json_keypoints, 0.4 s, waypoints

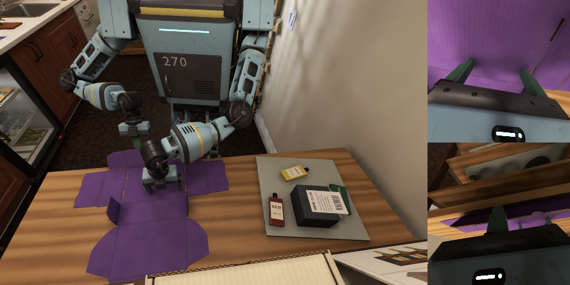R 325 -193 866, 46 8 -88, -21 98 -2, 0. L 476 -45 835, 0 0 -100, -22 98 0, 100. Base. Camera 819 153 1495, -67 -4 -74, -8 100 2
{"right": {"points": [269.5, -202.4, 971.9, 327.1, -202.5, 866.2, 322.9, -183.0, 865.8]}, "left": {"points": [476.0, -45.0, 954.9, 462.9, 13.5, 834.9, 489.2, -103.4, 834.9]}, "base": [0.0, 0.0, 0.000]}

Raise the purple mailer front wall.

{"right": {"points": [328.0, -190.7, 997.1, 374.2, -193.1, 885.9, 370.0, -173.2, 885.6]}, "left": {"points": [476.2, -44.0, 943.9, 462.8, 14.8, 824.0, 488.7, -102.5, 823.7]}}
